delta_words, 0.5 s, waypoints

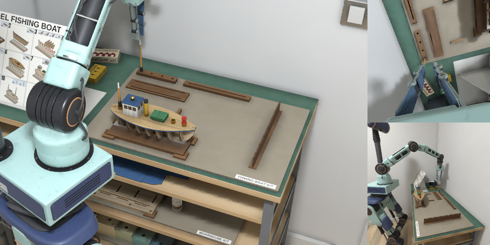R -148 1021 1709, 0 100 0, -38 0 -92, 24. Camera 2017, 0 64 77, 100 0 0

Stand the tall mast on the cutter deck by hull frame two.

R right 3 down 38 away 22 tipaway 0
